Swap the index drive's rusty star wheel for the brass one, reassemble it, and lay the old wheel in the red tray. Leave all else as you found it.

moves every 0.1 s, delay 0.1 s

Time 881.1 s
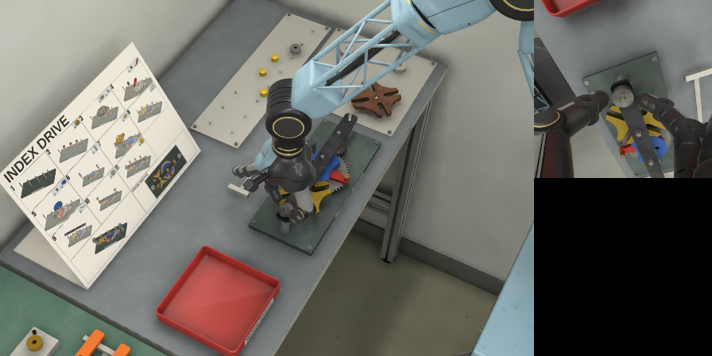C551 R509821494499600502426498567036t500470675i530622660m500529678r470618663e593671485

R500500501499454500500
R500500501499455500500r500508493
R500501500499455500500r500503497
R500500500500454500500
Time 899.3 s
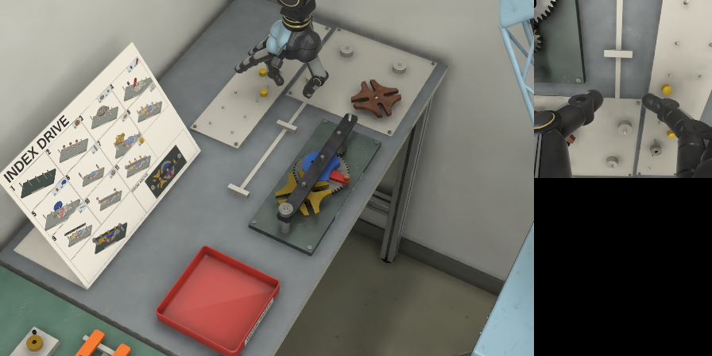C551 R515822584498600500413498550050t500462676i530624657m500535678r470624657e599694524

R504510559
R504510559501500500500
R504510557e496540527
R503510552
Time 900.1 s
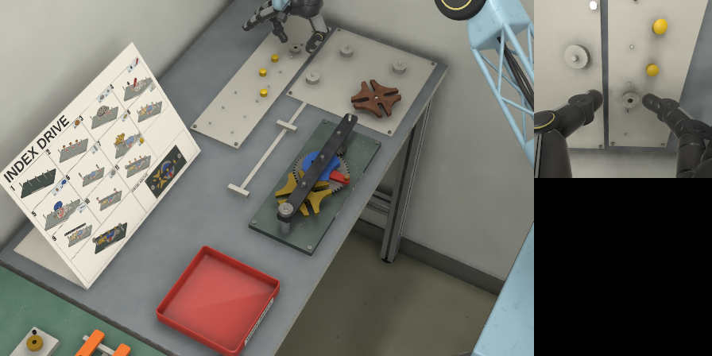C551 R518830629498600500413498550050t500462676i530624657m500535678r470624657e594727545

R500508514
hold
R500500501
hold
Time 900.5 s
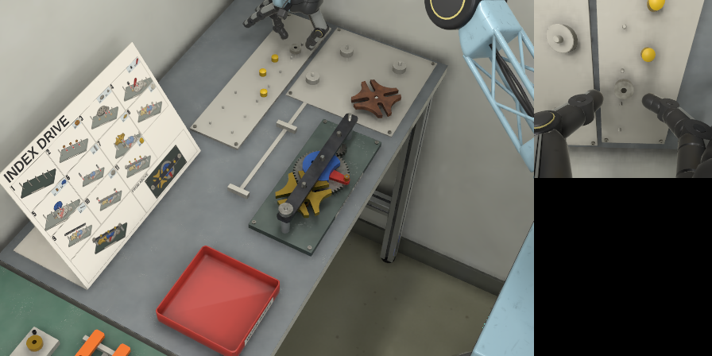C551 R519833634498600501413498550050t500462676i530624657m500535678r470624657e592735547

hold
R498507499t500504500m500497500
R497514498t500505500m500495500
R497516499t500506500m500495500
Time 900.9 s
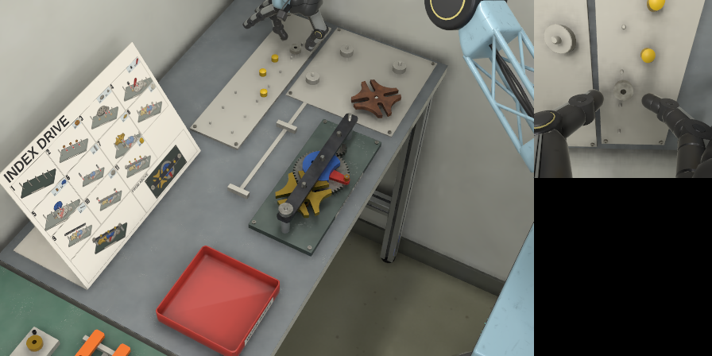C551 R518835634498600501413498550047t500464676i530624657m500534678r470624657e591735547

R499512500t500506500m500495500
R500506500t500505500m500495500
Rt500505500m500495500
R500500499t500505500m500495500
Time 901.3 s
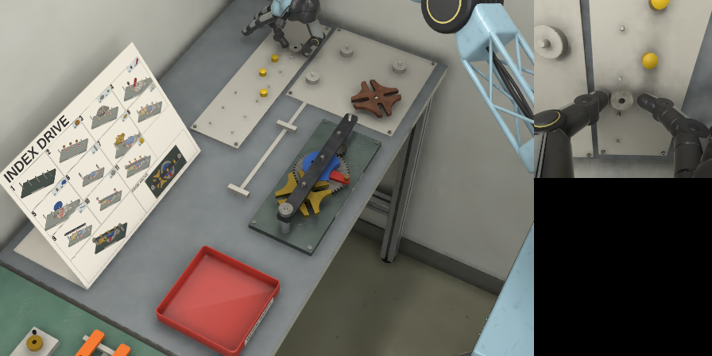C551 R518839634498600501413498550035t500470676i530624657m500528678r470624657e591738548

Rt500505500m500495500
Rt500505500m500495500
Rt500505500m500495500
Rt500502499m500497499
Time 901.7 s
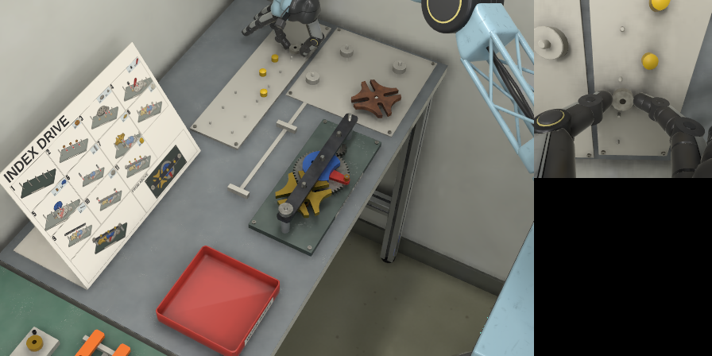C551 R518839634498600501413498550025t500475676i530624657m500523679r470624657e591737548

R500498500t500505498i500497503m500492497r500496503
R500492500t500509497i500493506m500486495r500493506
R500483498t500510497i500493506m500485495r500492506
R503473492t500510497i500492506m500485495r500492506
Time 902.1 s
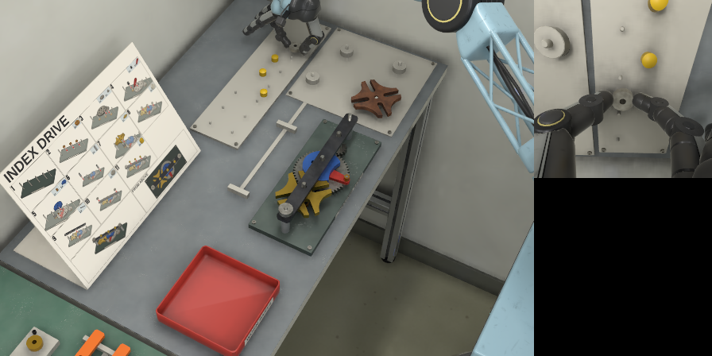C551 R518837634498600501413498550023t500476676i530620661m500522678r470620661e591737548

R507469483500499500500i500492506r500492506
R511472471500495500500i500492506r500492505
R515479461499491500500i500492505r500492505e526454486
R515485461499479500500i500492505r500492505e528462488
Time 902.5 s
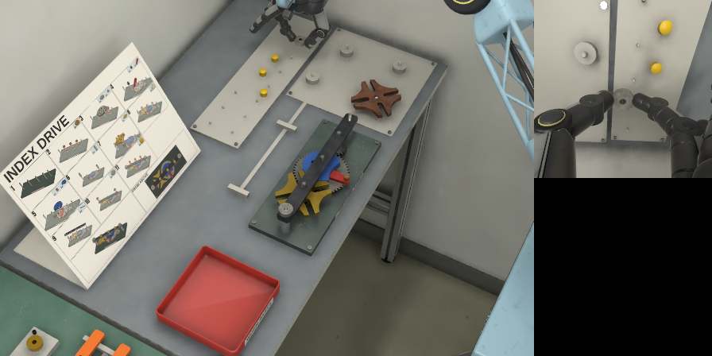C551 R521825624498600502411497545023t500476676i530611668m500522678r470610668e596722543

R514488465499466500500i500492505r500493504e528471491
R513490467499459500500i500492505r500493504e527477494
R513489467499458500500r500493504e527480495
R513489467499458500500
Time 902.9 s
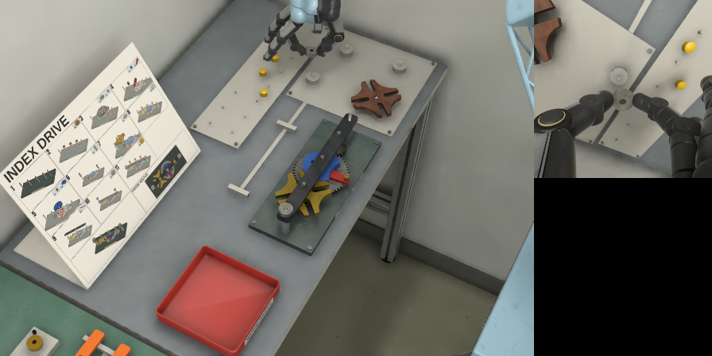C551 R528819606497600501401498488023t500476676i530600674m500522678r470600673e611705538

R512490468499458499500i500499500r500494503
R512491467498458499500
R513492467498458500500
R514493467499458500500i500497501e527490497
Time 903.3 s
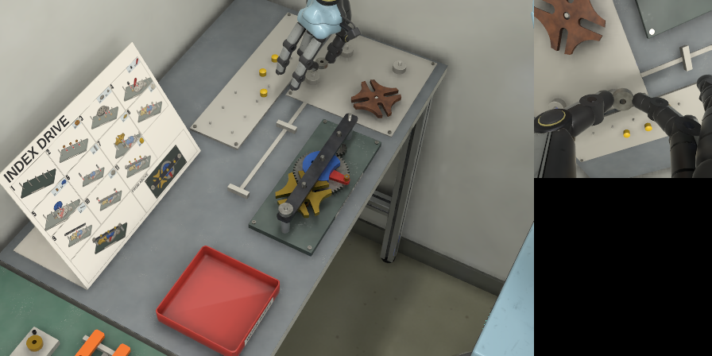C551 R532816594498600499422498437023t500476676i530599675m500522678r470595676e619699535

R513494466499458500500e526492498
R512497466499458499500e523494498
R512499466499459499500i500498501
R513499466498459500500
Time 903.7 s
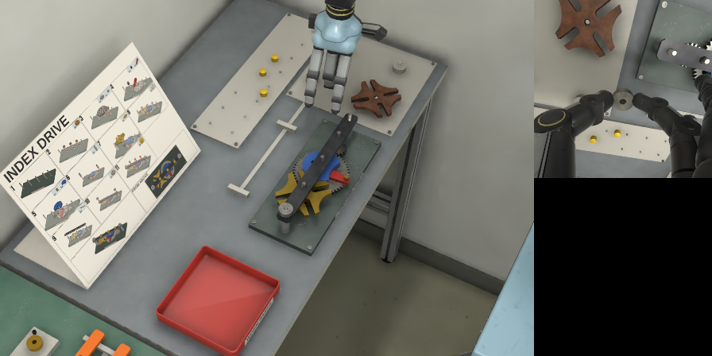C551 R539814577500600499483499402023t500476676i530596676m500522678r470595676e633694532

R513499467498459500500
R512501469499463500500
R510504471499469500500e517501501
R507507479499481500500e511503503
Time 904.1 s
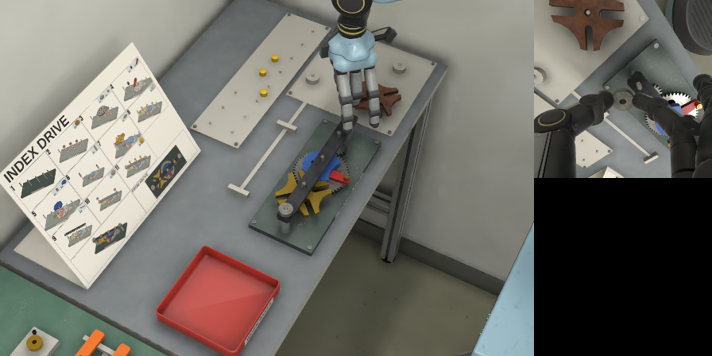C551 R544814564501600499533499406023t500476676i530595676m500522678r470595676e640692531

R505510488e504503503
R502508494
hold
hold
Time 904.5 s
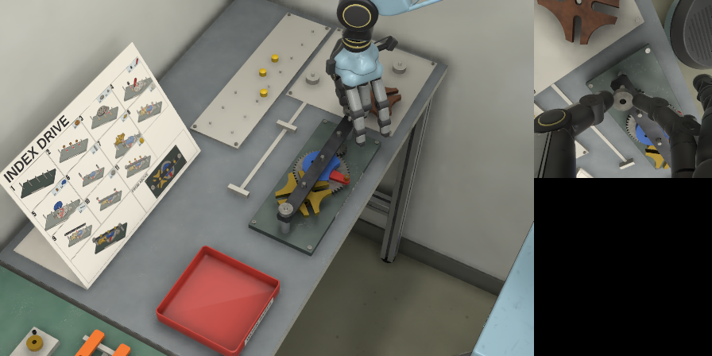C551 R546817560501600498543498410023t500476676i530595676m500522678r470595676e643693532

hold
hold
R501501500
R502502501
R501503501
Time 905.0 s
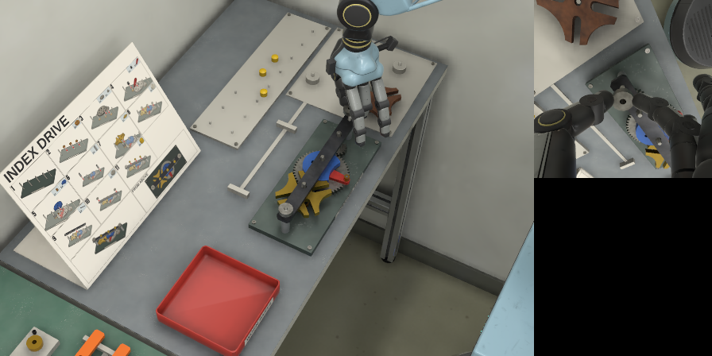C551 R546818560501600498543498410023t500476676i530595676m500522678r470595676e643693532

R500504501
R500504500
R500504500500499500500
R500504500
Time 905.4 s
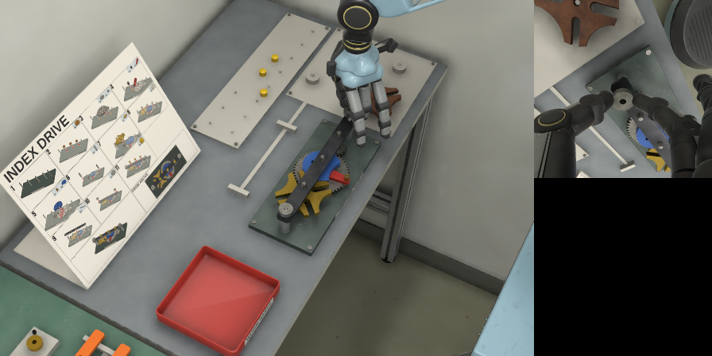C551 R546819560501600498543498410023t500476676i530595676m500522678r470595676e642694533

R500504500
R500504500
R500504500
R500503500
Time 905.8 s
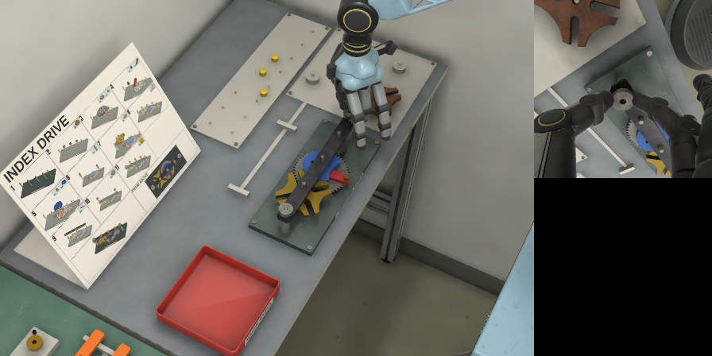C551 R546821560501600498544498410023t500476676i530595676m500522678r470595676e642695533

hold
R500500500
hold
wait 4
R500500499500520500500
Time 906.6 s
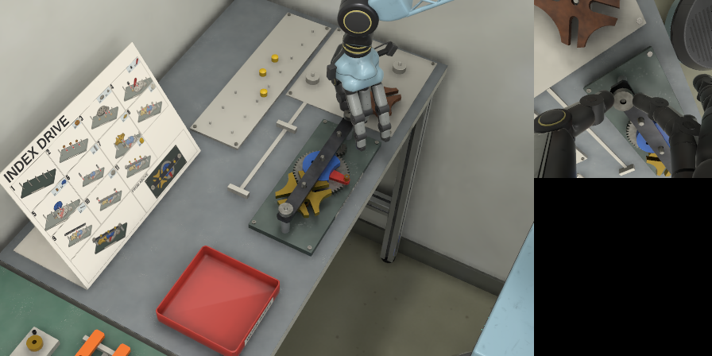C551 R546822560501600498544498410023t500476676i530595676m500522678r470595676e642695534

R500500499501539500500
R500500498501546500500
R500500498500547500500
R500500499500548500500e485486484
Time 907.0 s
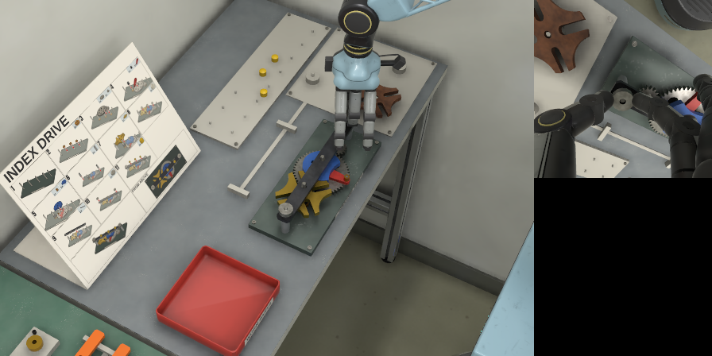C551 R546822560499600498489498401023t500476676i530595676m500522678r470595676e637689528

R500500499500548499500
R500500498500548500500
R499500498501547500500
R499500498501547500500
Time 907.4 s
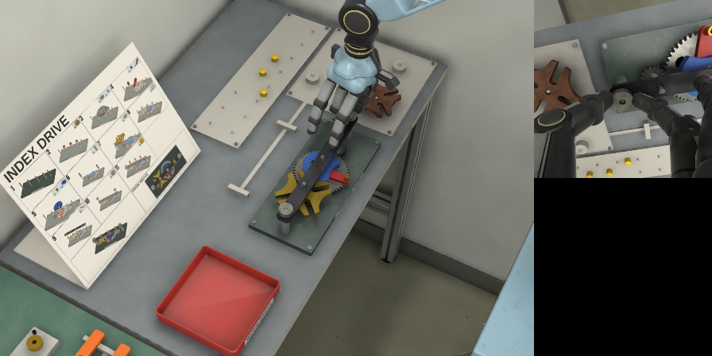C551 R546822559498600499425498434023t500476676i530595676m500521678r470595676e630683521

R499500499500548500500e483490485
R499500499500548500500
R499500499500547500500
R498500499500547500500
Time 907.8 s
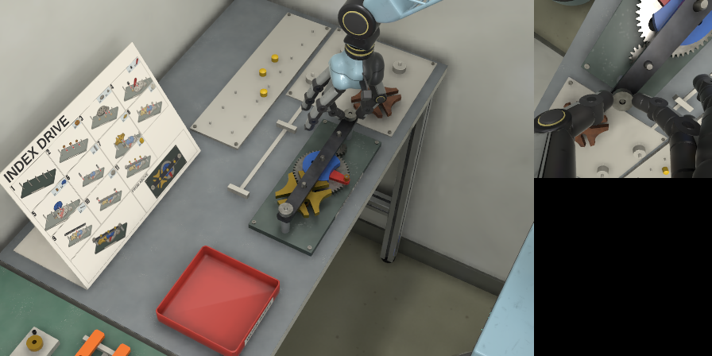C551 R546822559498600500400498501023t500476676i530595676m500521678r470595676e622678513

R498500499500546500500
R498500499500545499500e484496487
R498500499501545499500
R498500499501546500500
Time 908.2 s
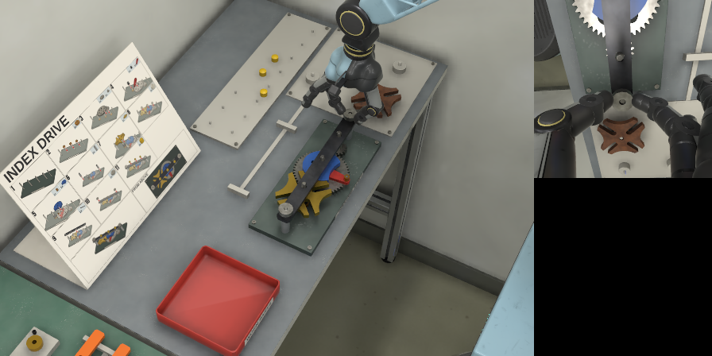C551 R546822560499600501430498572023t500476676i530595676m500521678r470595676e613675505

R498500499500546500500
R498500500500546500500
R498500500501545500500
R498500500501545500500e486499490
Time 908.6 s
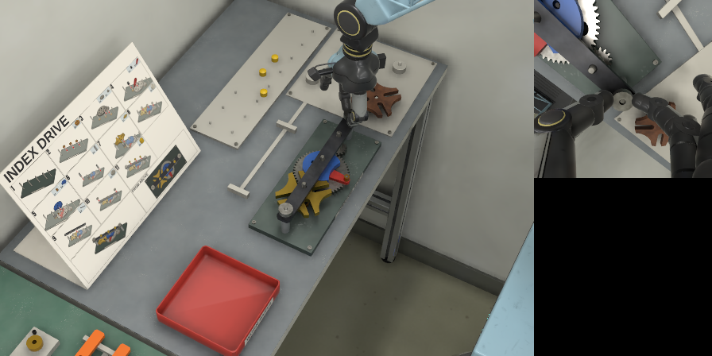C551 R545822560500600502493498600023t500476676i530595676m500521678r470595676e606673499

R498500500500546500500
R498500500500546500500
R498500500500547499500
R499500501500548499500
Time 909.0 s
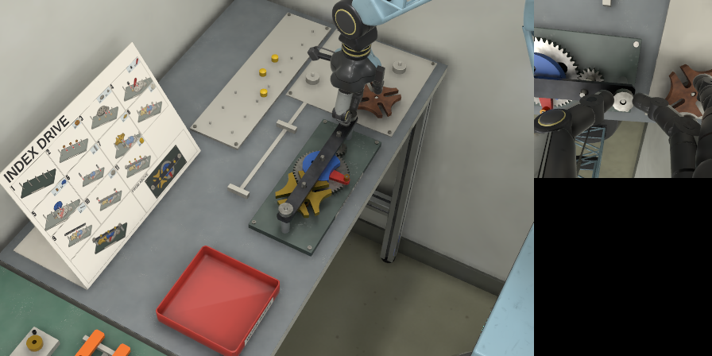C551 R545822560501600502553498585023t500476676i530595676m500522678r470595676e601673496

R499500501501547500500
R499499501501547500500e487501492
R499499501500548500500
R500500501500548500500
